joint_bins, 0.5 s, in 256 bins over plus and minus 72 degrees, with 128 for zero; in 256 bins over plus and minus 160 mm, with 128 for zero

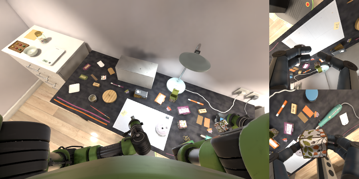R joints 74 -4 116 44 -113 95, 243 -527 266, 2 -3 -100, -89 -46 -1, 50, tips 0 -34 133, 12 34 134, -12 34 134. L joints -77 -19 122 -51 -101 -82, 247 -23 236, 22 -11 -97, 87 46 15, 14, tips 0 16 129, 12 -15 131, -12 -15 130. Torso joints 778. Base. Head 0 62. Camera 95 -4 1015, 47 0 -88, 0 -100 0

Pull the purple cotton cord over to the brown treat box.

128 128 128 128 128 128 71 128 128 128 128 128 128 128 128 128 128 128 128 128 128 128 27 128 128 128 128 128 128 128 128 128 128 112 43 133 128 128
